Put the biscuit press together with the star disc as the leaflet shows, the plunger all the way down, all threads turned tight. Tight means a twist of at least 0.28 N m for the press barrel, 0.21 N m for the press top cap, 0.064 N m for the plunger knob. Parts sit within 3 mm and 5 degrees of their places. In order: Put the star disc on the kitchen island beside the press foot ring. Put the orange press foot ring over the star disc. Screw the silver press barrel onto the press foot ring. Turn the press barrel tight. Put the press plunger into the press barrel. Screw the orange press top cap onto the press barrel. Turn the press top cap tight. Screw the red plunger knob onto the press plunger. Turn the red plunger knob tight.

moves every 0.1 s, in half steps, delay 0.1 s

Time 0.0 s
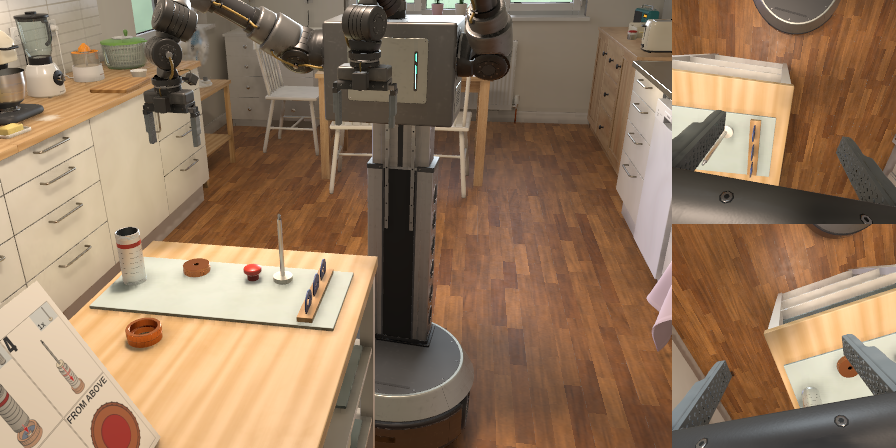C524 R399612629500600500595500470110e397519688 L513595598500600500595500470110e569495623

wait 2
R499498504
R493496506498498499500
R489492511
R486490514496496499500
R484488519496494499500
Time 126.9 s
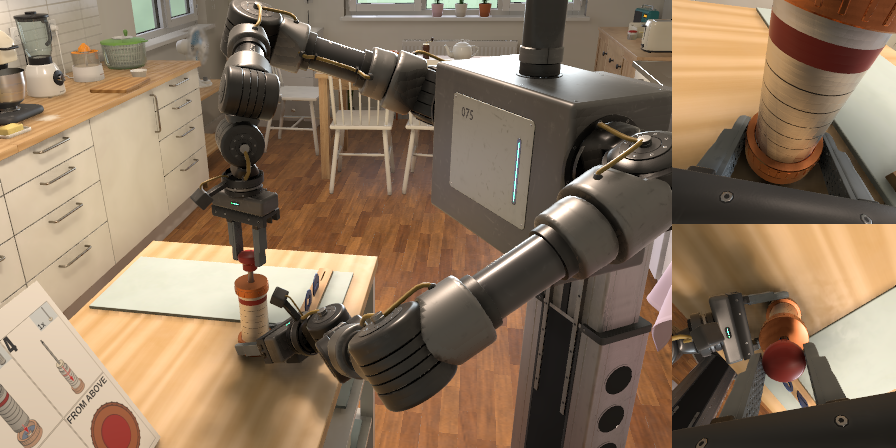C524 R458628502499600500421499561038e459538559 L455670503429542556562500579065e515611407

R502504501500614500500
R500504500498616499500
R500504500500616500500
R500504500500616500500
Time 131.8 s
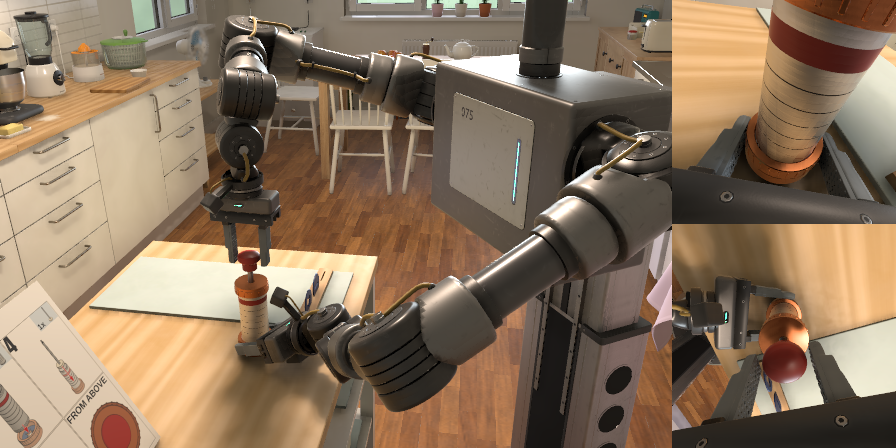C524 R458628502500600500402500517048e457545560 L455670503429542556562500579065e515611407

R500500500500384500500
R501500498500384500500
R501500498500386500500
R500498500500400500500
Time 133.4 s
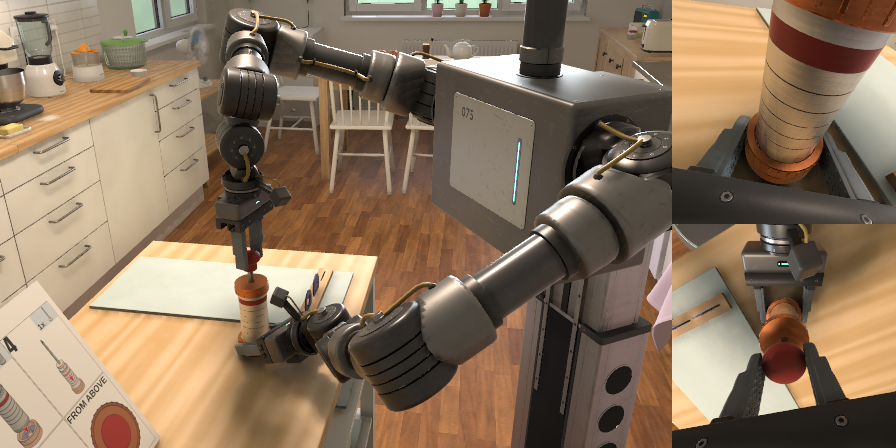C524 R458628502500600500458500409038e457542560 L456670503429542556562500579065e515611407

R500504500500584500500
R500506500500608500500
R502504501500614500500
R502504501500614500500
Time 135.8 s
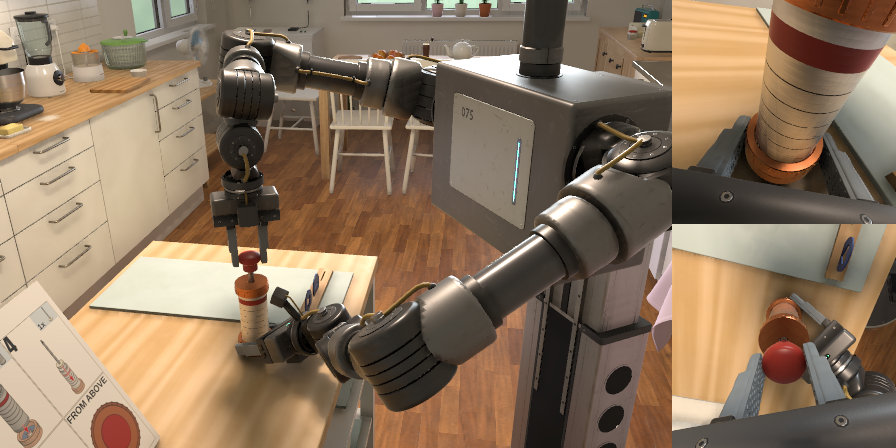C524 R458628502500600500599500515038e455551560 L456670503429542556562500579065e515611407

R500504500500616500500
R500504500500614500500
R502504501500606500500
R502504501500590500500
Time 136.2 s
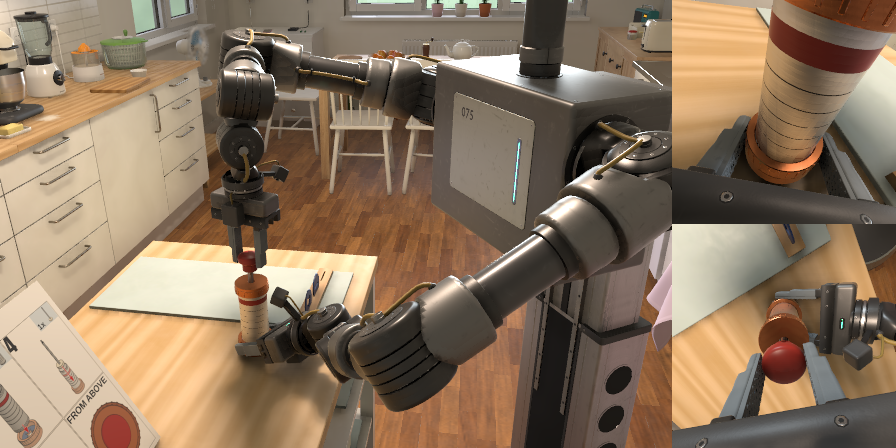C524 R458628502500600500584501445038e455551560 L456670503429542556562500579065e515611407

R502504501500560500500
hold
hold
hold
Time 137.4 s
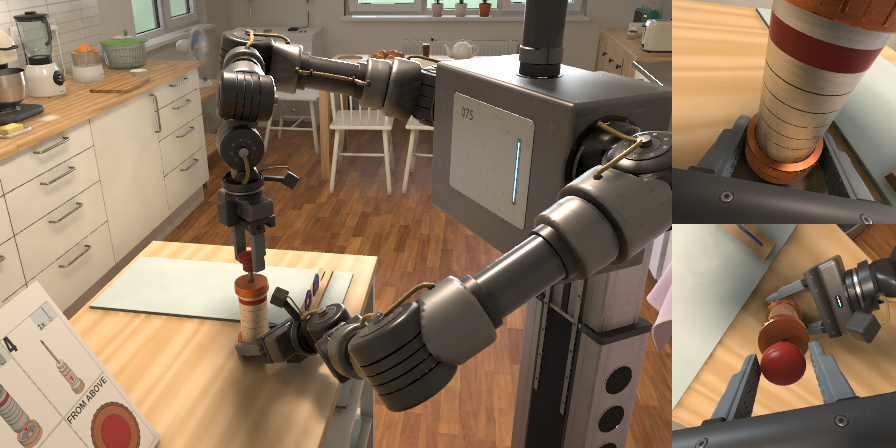C524 R458629502500600500569500427048e455551561 L456670503429542556562500579065e515611407

R500498500502386501500
R500498500502386501500
R502500501500386500500
R502500501500388500500
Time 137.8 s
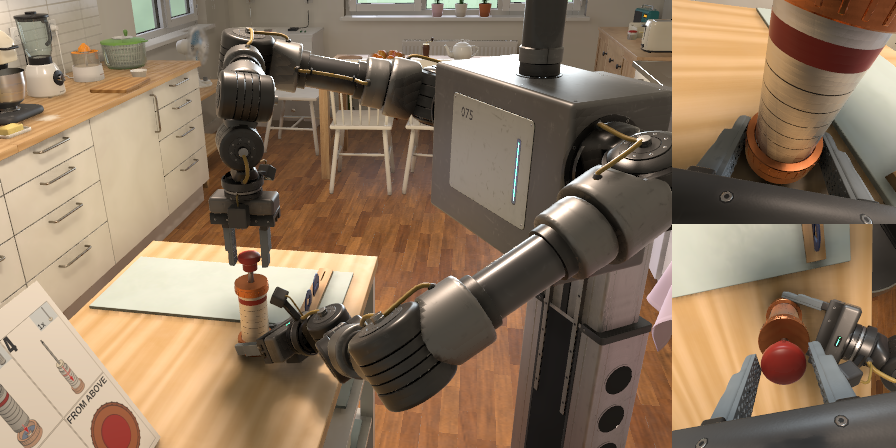C524 R458629502500600500600500493048e455550560 L455670503429542556562500579065e515611407

R502500501500388500500
R500500500500388500500
R501500498500386500500
R501500498500386500500
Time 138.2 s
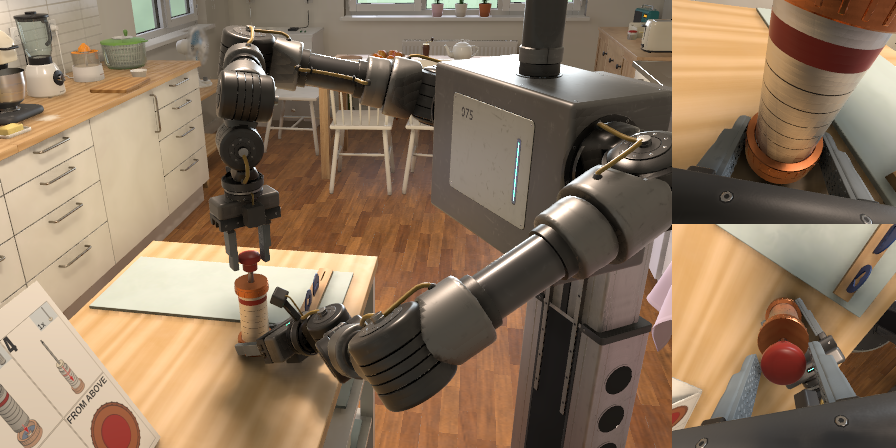C524 R458629502500600500579500561048e455549561 L455670503429542556562500579065e515611407

R502498501500386500500
R502498501500388500500
R500498500500386500500
R500500500500388500500
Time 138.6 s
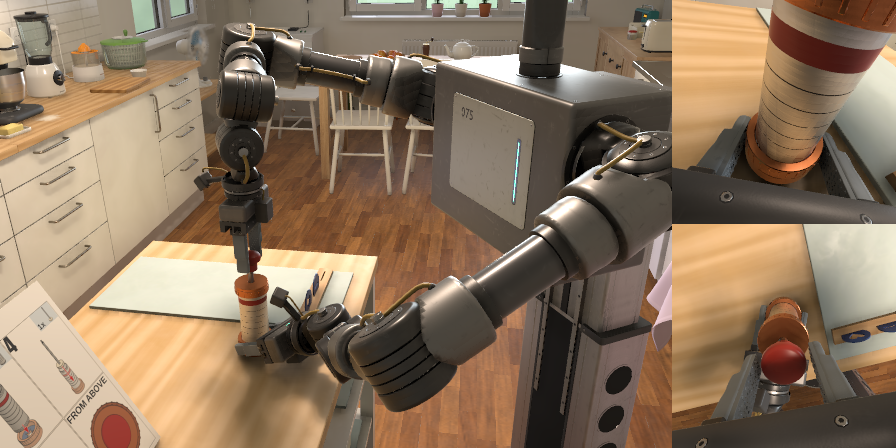C524 R458629502500600500517500598048e456548560 L455670503429542556562500579065e515611407

R500500500500386500500
R502500501500386500500
R502500501500386500500
R502500501500388500500
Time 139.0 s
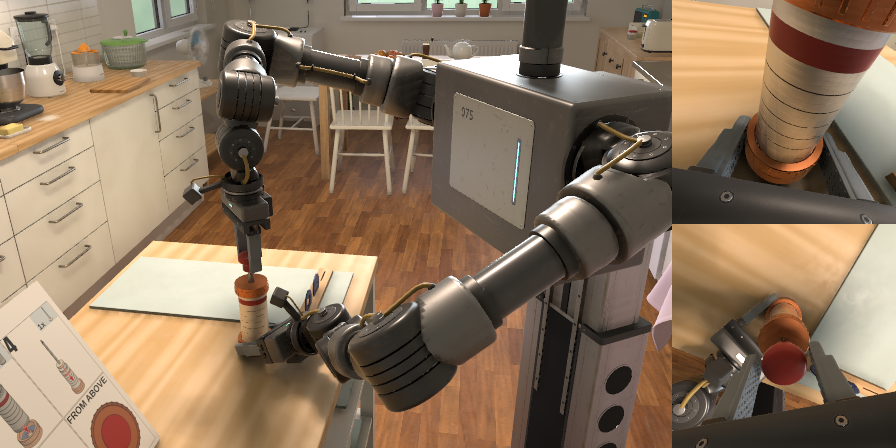C524 R458629502500600500446500584048e456547560 L455670503429542556562500579065e515611407

R500500500500388500500
R501498498500386500500
R501498498500386500500
R503498499500388500500
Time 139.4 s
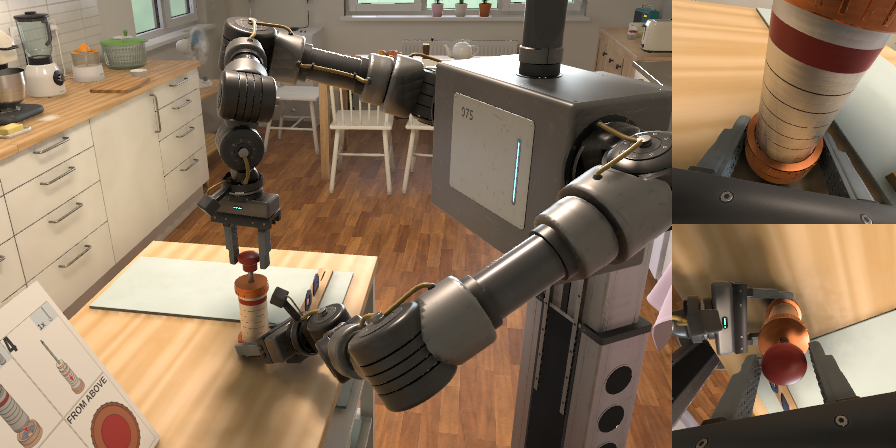C524 R458629502500600500404500527048e456545560 L455670503429542556562500579065e515611407

R502500501500386500500
R500500500500386500500
R500500500500386500500
R500498500500390500500
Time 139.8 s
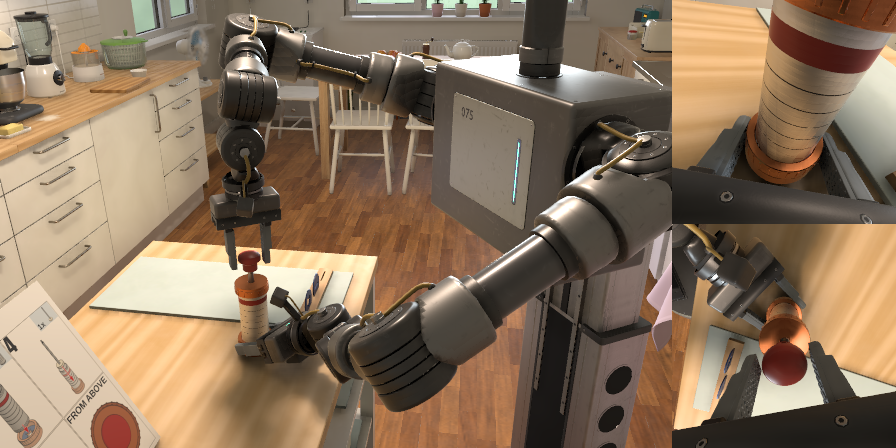C524 R458629502499600500411500454048e457544560 L455670503429542556562500579065e515611407

R502498501500400500500
R500498500500418500495
R500500500500450500500
R500500500500478500495
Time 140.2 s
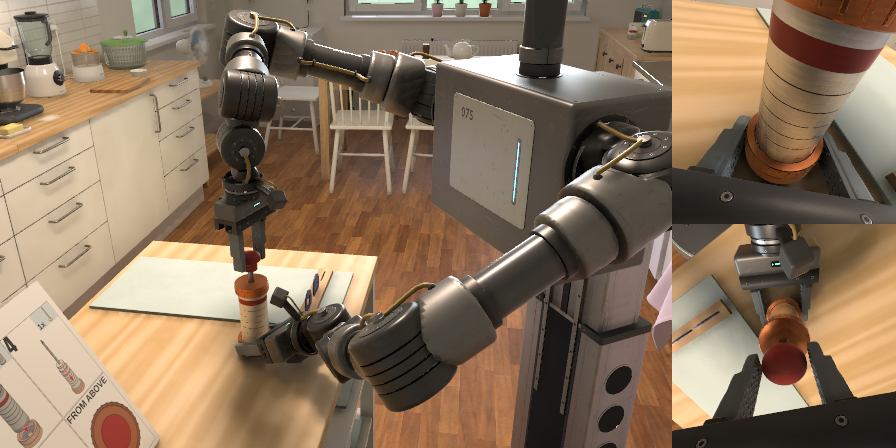C524 R458629502499600500453500412043e457543560 L455670503429542556562500579065e515611407

R502500501500496500495
R503500499500500500495
hold
R501502498500500500495
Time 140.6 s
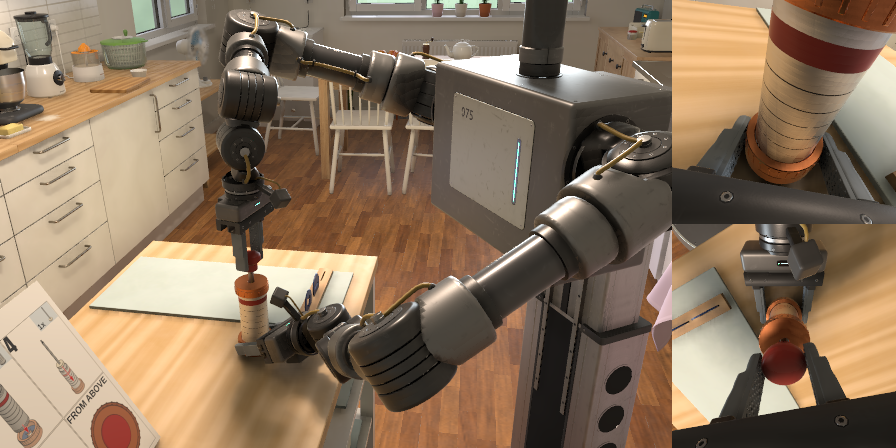C524 R458629502499600500458500409039e457543560 L455670503429542556562500579065e515611407

R500504500
R500506500500500500505
hold
R500506500500508500500
R500504500500542500500
R500504500500580500500
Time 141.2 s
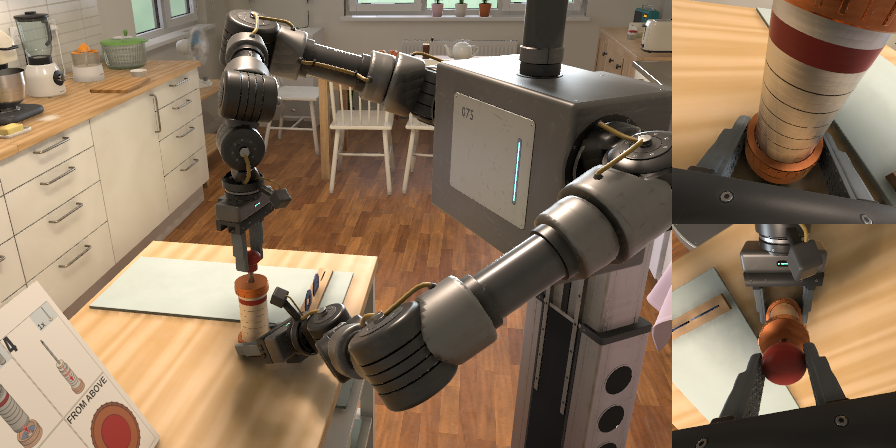C524 R458629502499600500457500410038e457543560 L456670503429542556562500579065e515611407

R500504500500606500500
R502506501500614500500
R502504501500616500500
R502504501500614500500
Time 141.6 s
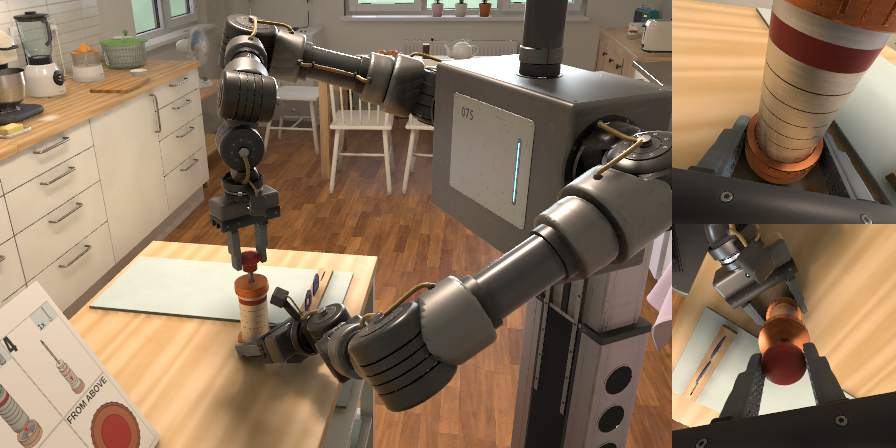C524 R458629502500600500414500449038e457545560 L456670503429542556562500579065e515611407

R500504500500616500500
R500504500500616500500
R502504501500616500500
R502504501500616500500
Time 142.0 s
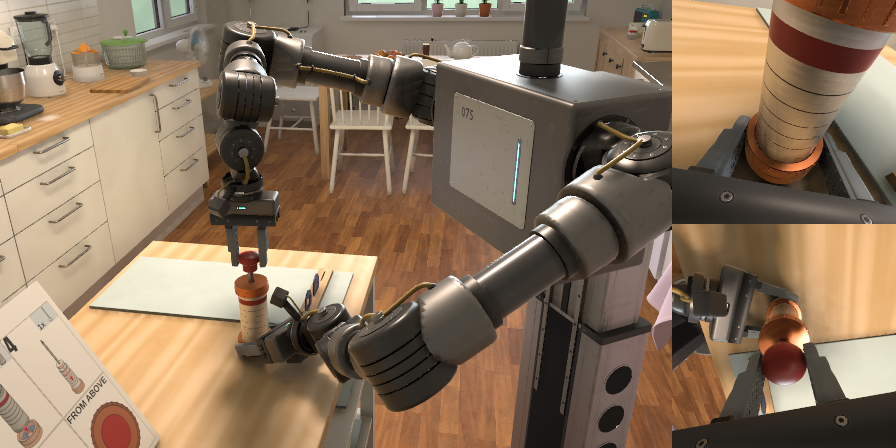C524 R458629502500600500402500520038e456548560 L456670503429542556562500579065e515611407

R502504501500614500500
R502504501500616500500
R502504501500614500500
R500506500498616499500
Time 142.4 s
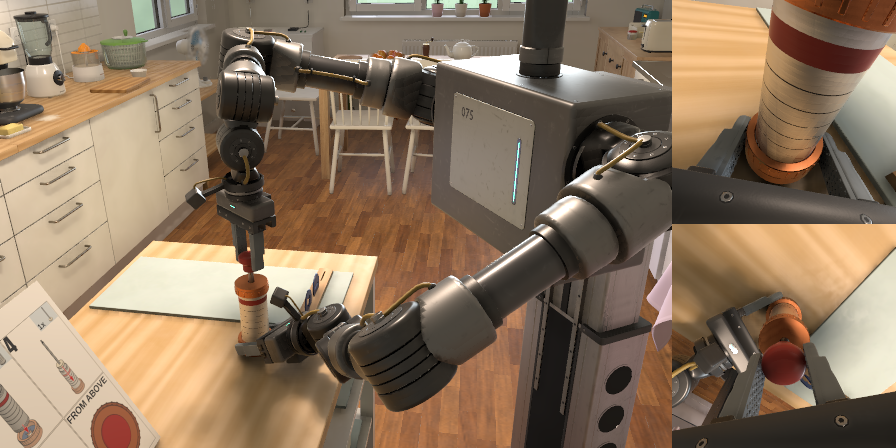C524 R458629502500600500441499581038e455550560 L456670503429542556562500579065e515611407

R500506500498616499500
R500504500500616500500
R502504501500614500500
R502504501500616500500
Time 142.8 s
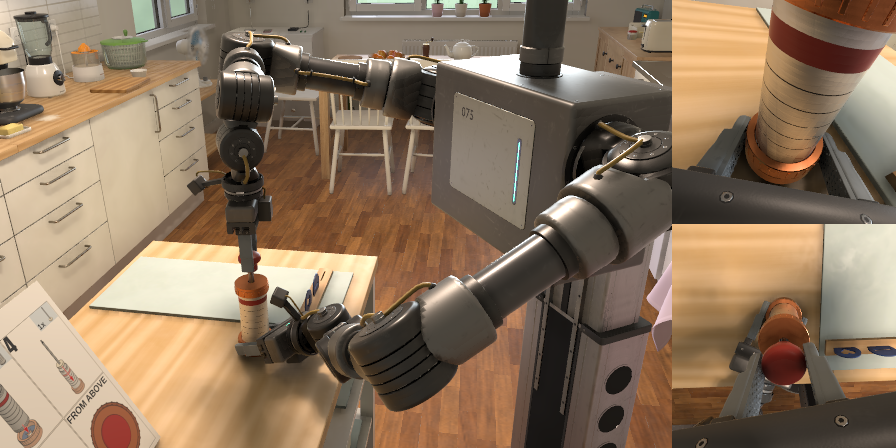C524 R458629502500600500511500599038e455551560 L456670503429542556562500579065e515611407

R502506501500616500500
R500504500500616500500
R500504500500614500500
R500506500500614500500
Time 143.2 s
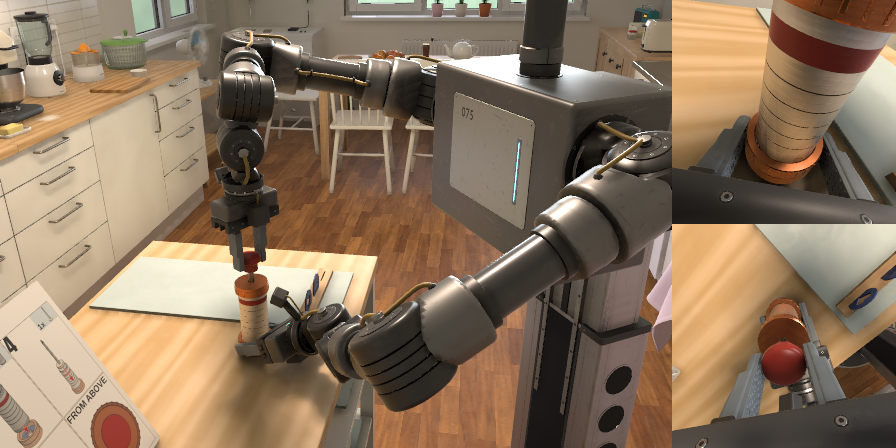C524 R458629502500600501575500566038e455551560 L456670503429542556562500579065e515611407

R500506500499616502500
R502504501499616502500
R500504500499616502500
R500504500498614499500
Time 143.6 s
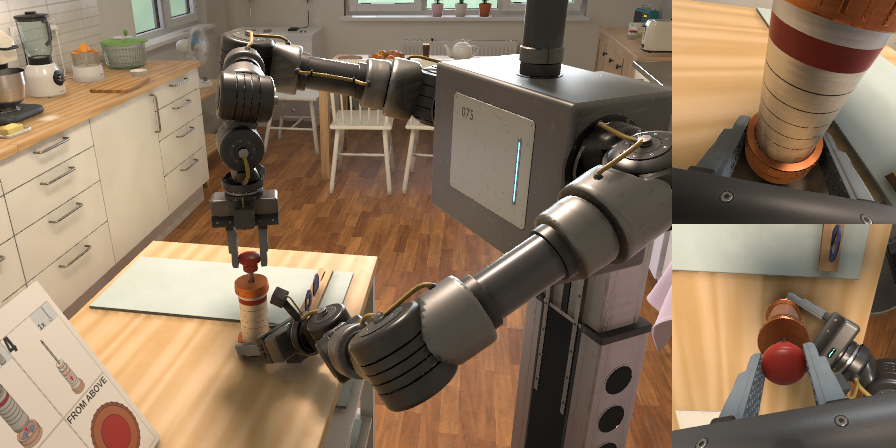C524 R458629502500600501600500498038e455551560 L456670503429542556562500579065e515611407

R499506502498614499500
R501506503500606500500
R502504501500592500500
R502504501500562500500
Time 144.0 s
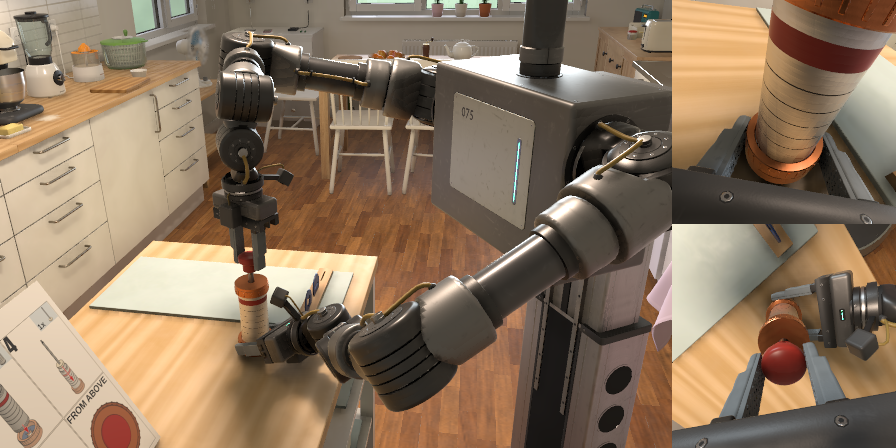C524 R458629502500600500574500432038e455552561 L456670503429542556562500579065e515611407

R500504500500530500500
R500504500500510500500
hold
hold
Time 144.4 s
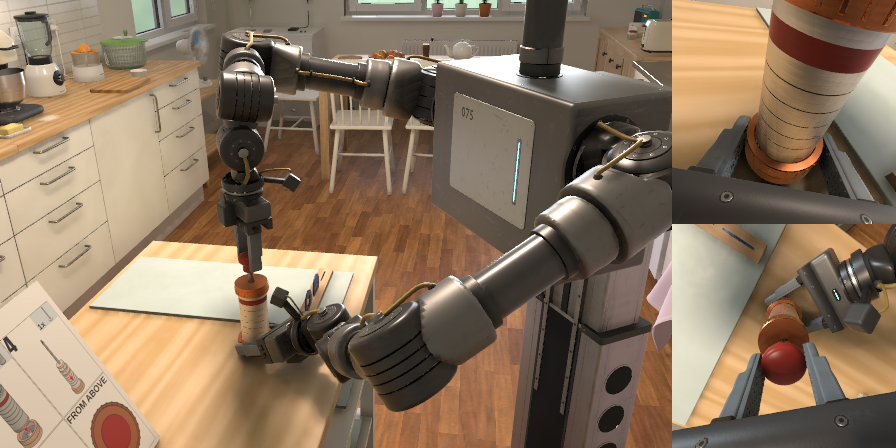C524 R458629502500600500553500415038e455552560 L456670503429542556562500579065e515611407

R502504501500500500511
hold
hold
hold
R499502502500488500500
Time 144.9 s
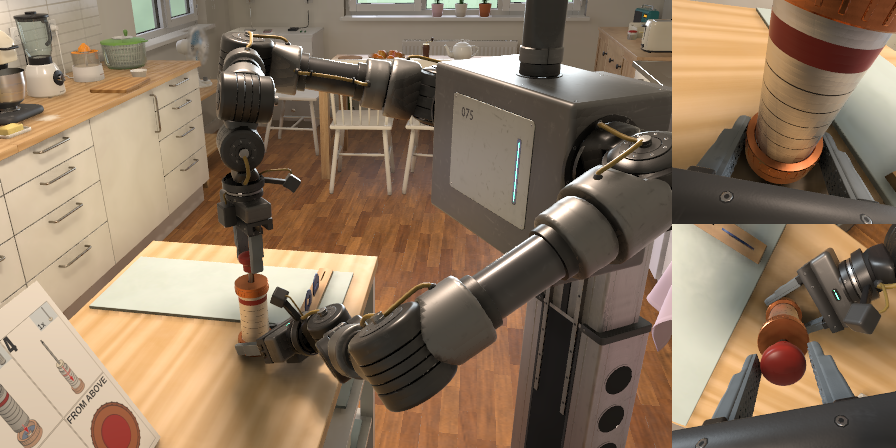C524 R458630502500600500553500415049e455552560 L456670503429542556562500579065e515611407

R500500500500452500500
R500500500500414500500
R502498501500392500500
R502500501500388500500
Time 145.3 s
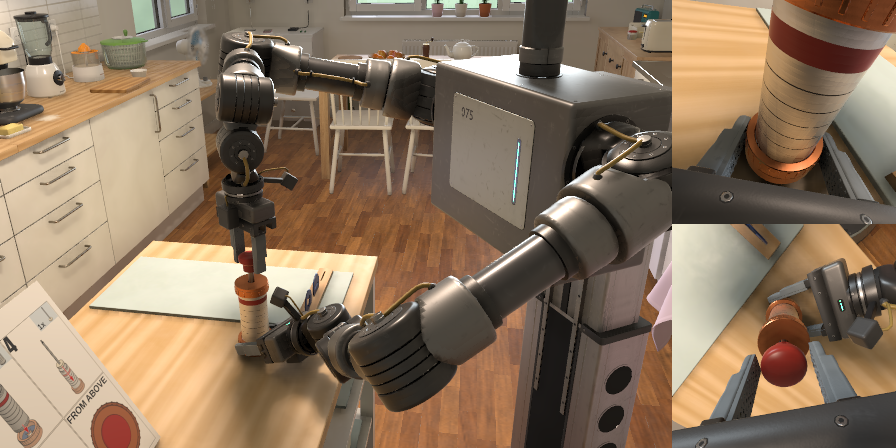C524 R458630502500600500574500432049e455552560 L456670503429542556562500579065e515611407

R502498501500386500500
R500500500500386500500
R500498500500386500500
R500500500500386500500
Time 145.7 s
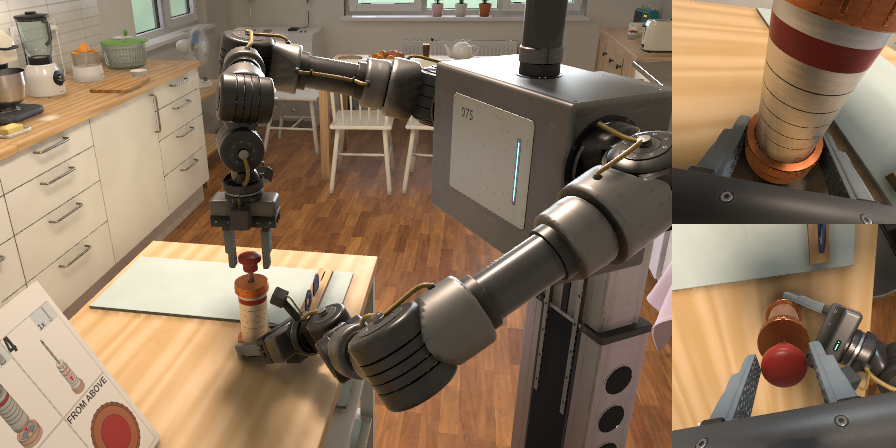C524 R458630502500600500600500499049e455551561 L455670503429542556562500579065e515611407

R503498499500386500500
R503500499500388500500
R502500501500388500500
R500500500500386500500
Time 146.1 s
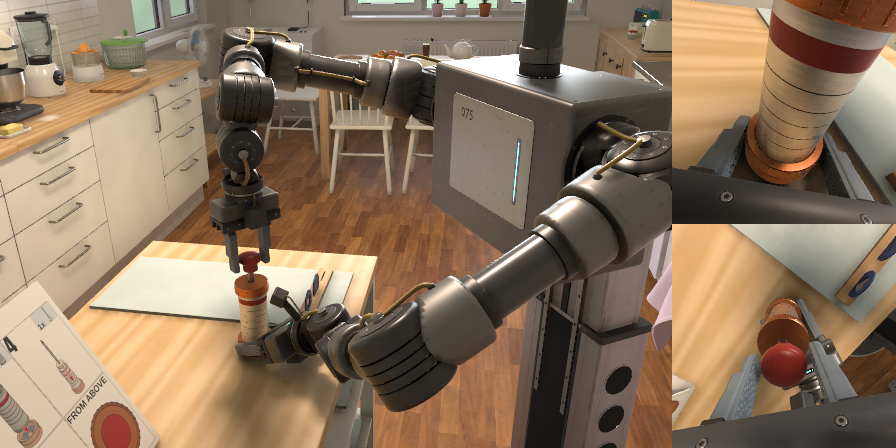C524 R458630502500600500575500566049e455550560 L455670503429542556562500579065e515611407

R500498500500386500500
R500498500500386500500
R500500500499386502500
R500500500499386502500
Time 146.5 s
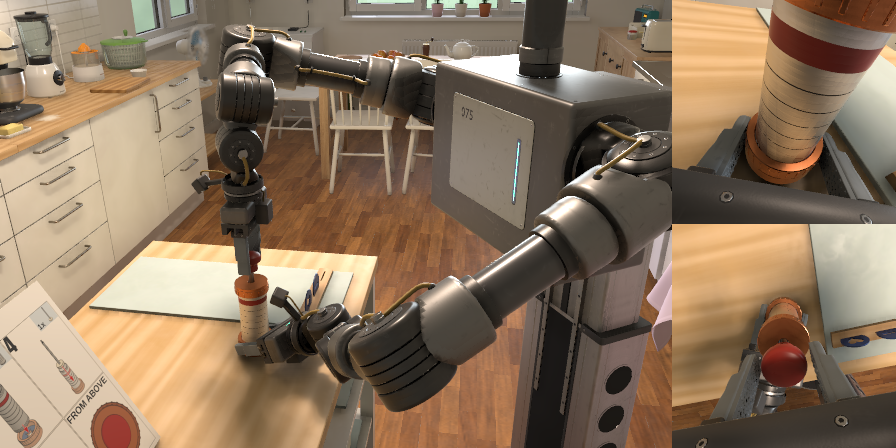C524 R458630502500600500511500599049e456549560 L455670503429542556562500579065e515611407

R502500501500386500500
R502498501500388500500
R500498500500388500500
R500500500500388500500
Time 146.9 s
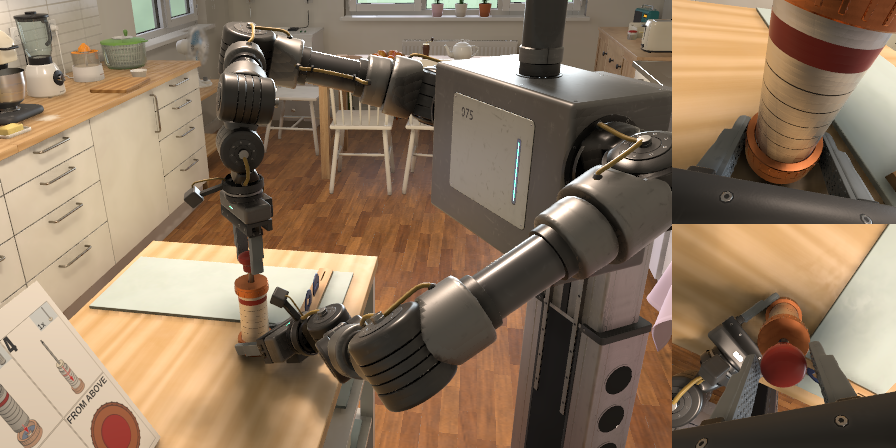C524 R458630502500600500441500580049e456547560 L455670503429542556562500579065e515611407

R500500500500386500500
R503500499500386500500
R503498499500386500500
R502500501500388500500
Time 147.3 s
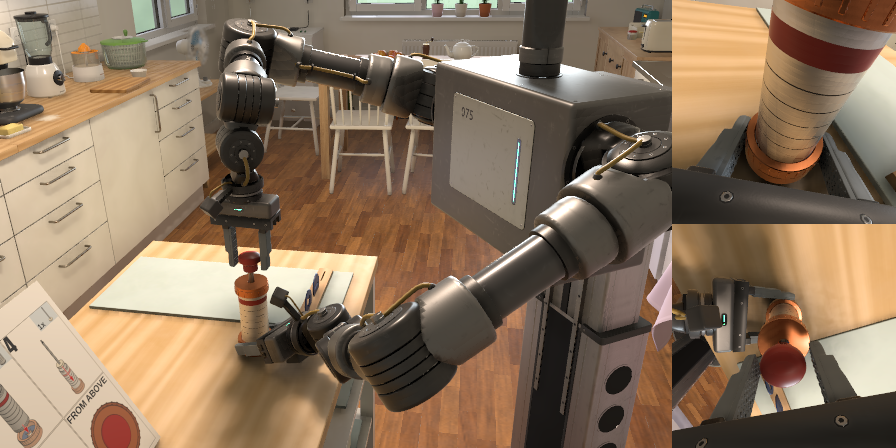C524 R458630502500600500402500519049e456546560 L455670503429542556562500579065e515611407

R500500500500386500500
R500500500500386500500
R501498498500388500500
R502498501500400500500
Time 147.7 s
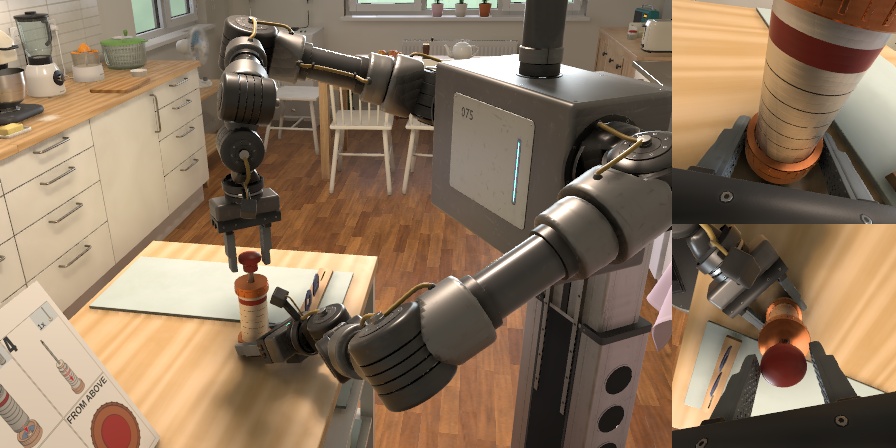C524 R458630502500600500414500448049e457545560 L455670503429542556562500579065e515611407

R502500501500416500495
R502500501500446500500
hold
R501498498500494500495
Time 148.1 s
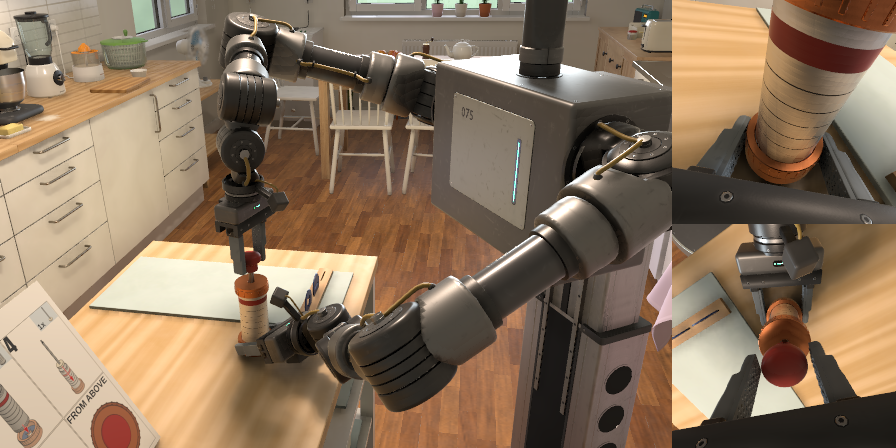C524 R458630502500600500455500411044e457544560 L455670503429542556562500579065e515611407

hold
R500500500500500500495
R500504500
R500508500500502500495
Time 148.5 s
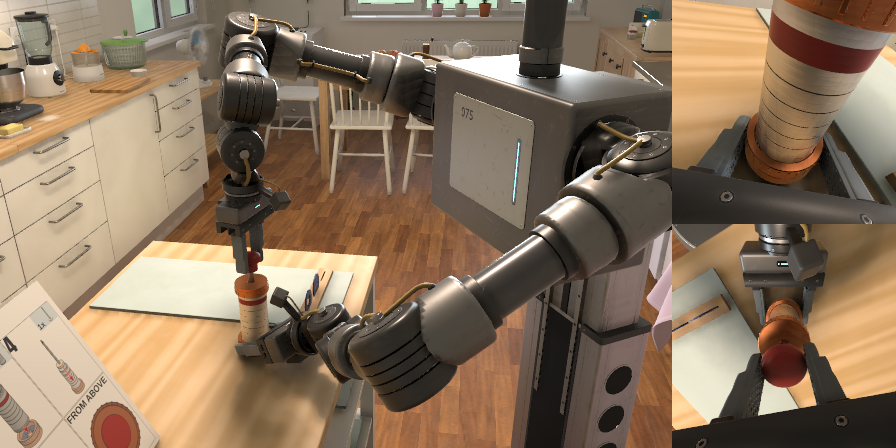C524 R458630502500600500457500409038e457543560 L455670503429542556562500579065e515611407

R500512500
R500514500
hold
hold
R501512503500504500500
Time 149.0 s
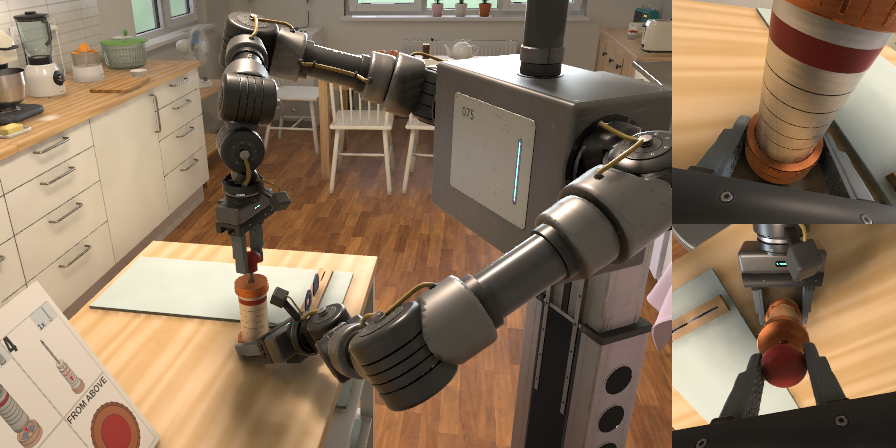C524 R458630501499600500457499410038e457544560 L455670503429542556562500579065e515611407

R501512503500536500500
R502512501501576498500
R500512500501606498500
R500512500501614498500
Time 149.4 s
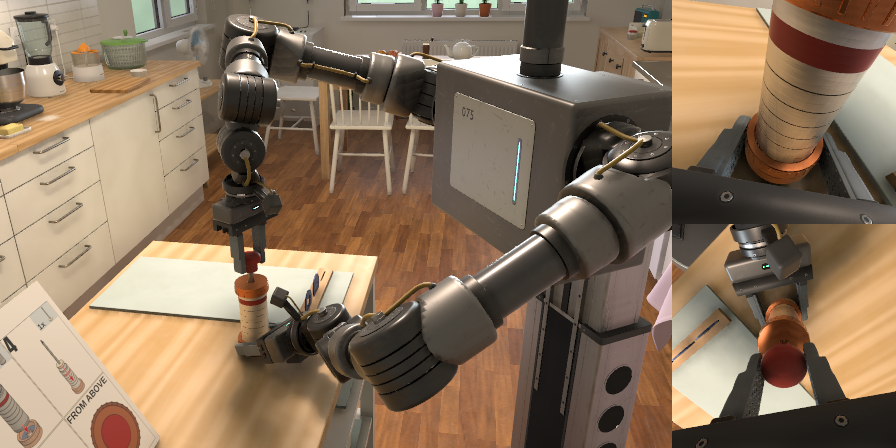C524 R458630501500600500432499426038e457545560 L455670503429542556562500579065e515611407

R501512503500614500500
R501512503500614500500
R501512503500614500500
R502514501501614498500
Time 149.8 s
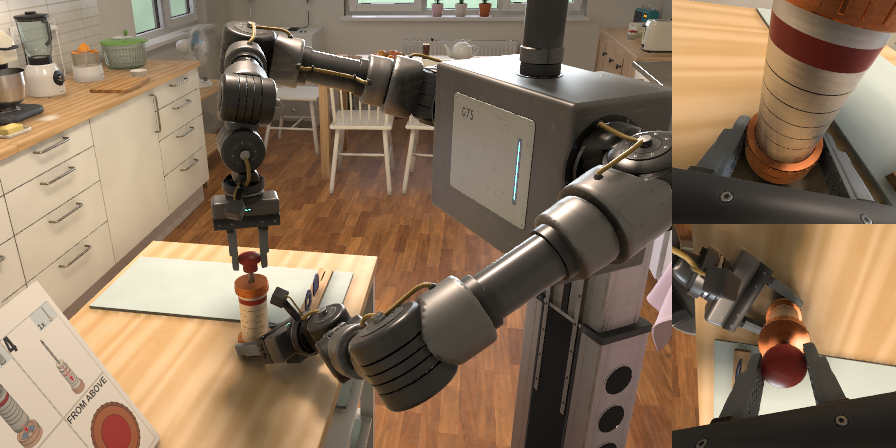C524 R458630502499600499400499490038e456547560 L455670503429542556562500579065e515611407

R502514501501616498500
R502512501501616498500
R501512503500616500500
R501512503500612500500
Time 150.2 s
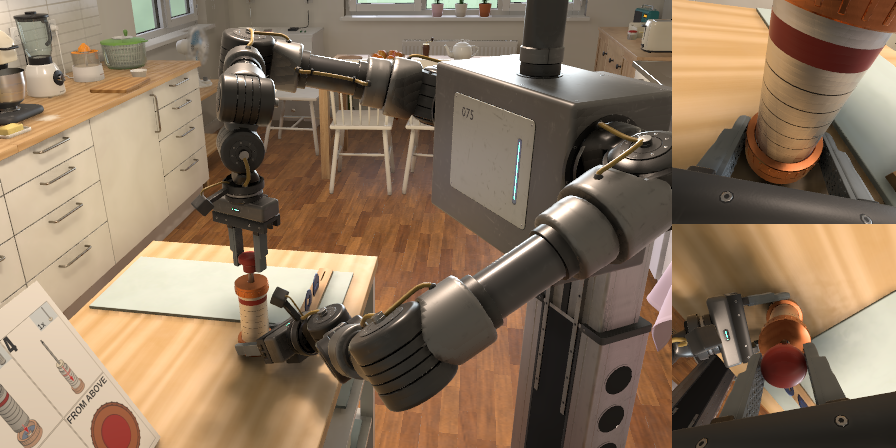C524 R458630501500600500420500560038e455550560 L456670503429542556562500579065e515611407

R501512503500614500500
R500512500501614498500
R500514500501616498500
R502514501501614498500
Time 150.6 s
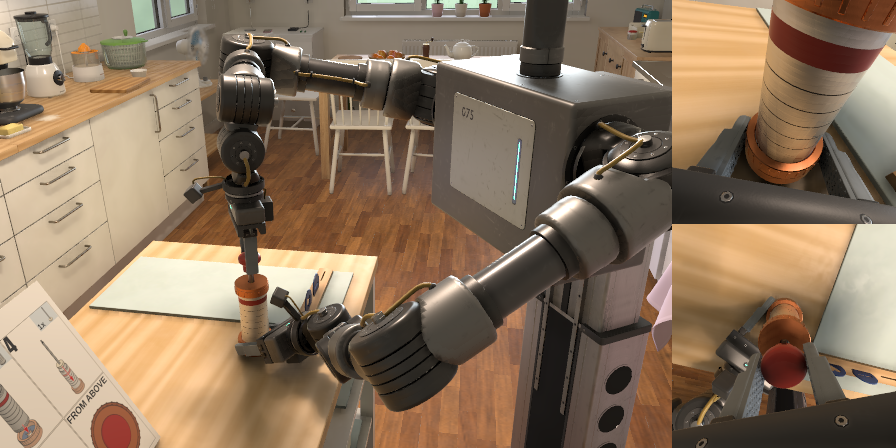C524 R458630502500600500480500598038e455553561 L456670503429542556562500579065e515611407

R501512503500614500500
R501512503500616500500
R501512503500614500500
R500512500501614498500
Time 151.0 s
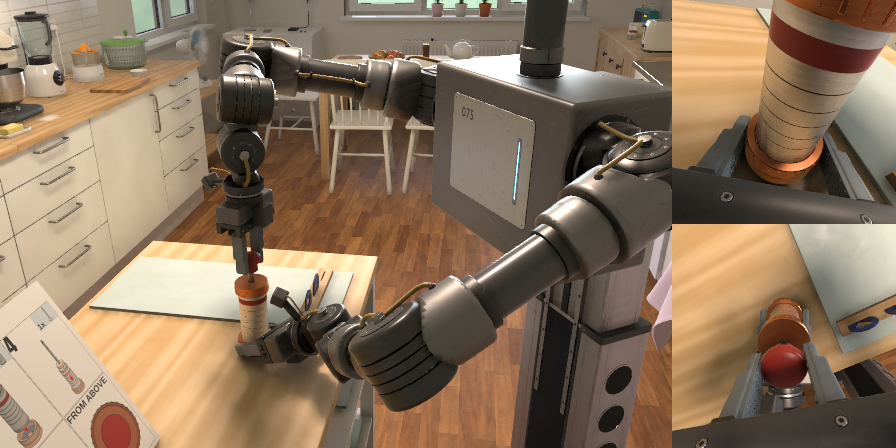C524 R458630502499600500552501586038e455553561 L456670503429542556562500579065e515611407

R500512500501614498500
R500512500501616498500
R501512503500614500500
R501514503500614500500
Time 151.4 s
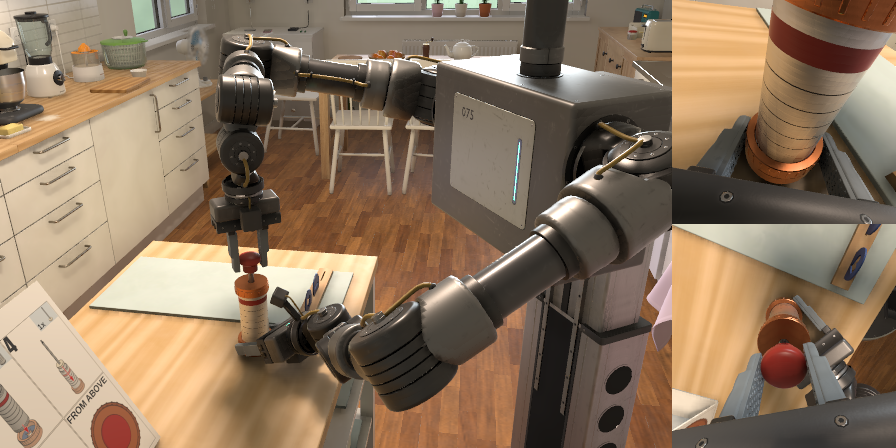C524 R458630501500600500596500530038e455553560 L456670503429542556562500579065e515611407

R501512503500614500500
R501512503501600498500
R502512501501580498500
R500512500501548498500
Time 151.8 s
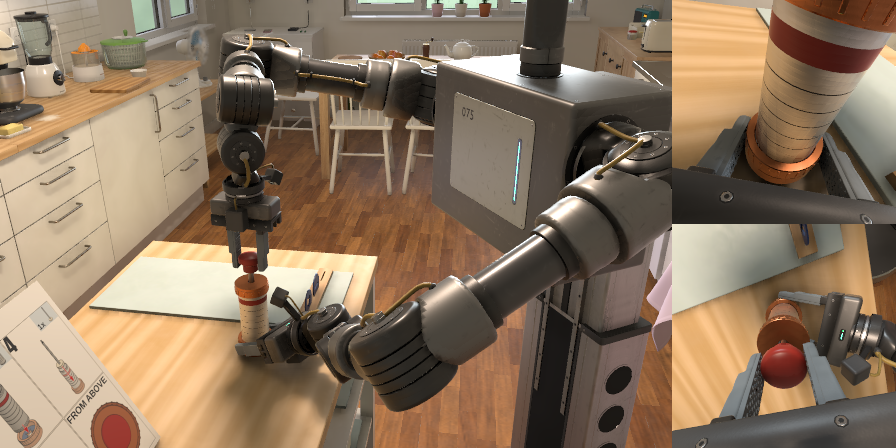C524 R458631502500600500593500463038e455553561 L456670503429542556562500579065e515611407

R499512502500524500500
hold
R501512503
hold
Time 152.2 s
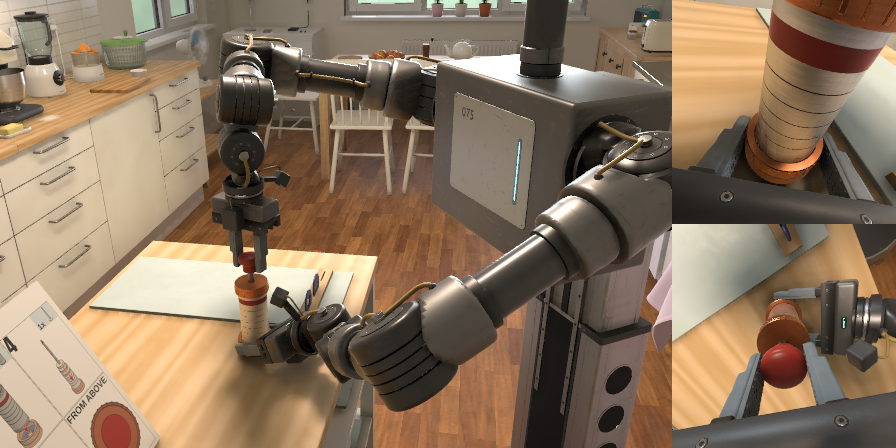C524 R458631501499600500586500449038e455553561 L456670503429542556562500579065e515611407

R501512503501500498520e501498498 L500498500500500500523
hold
hold
R500504500
L501502498
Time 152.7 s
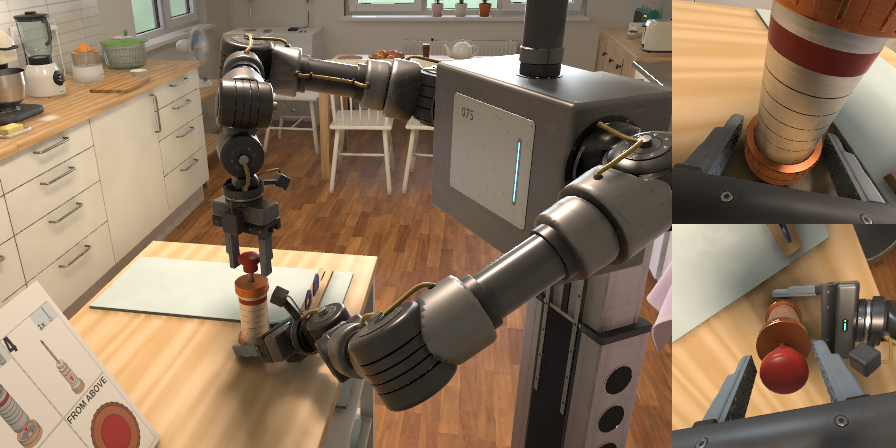C524 R458632502500600500586500449058e455553560 L455669504429542556562500578085e515611407

hold
R500496500 L503502499
R500492500 L504498495
R500482500e505476498 L510494491
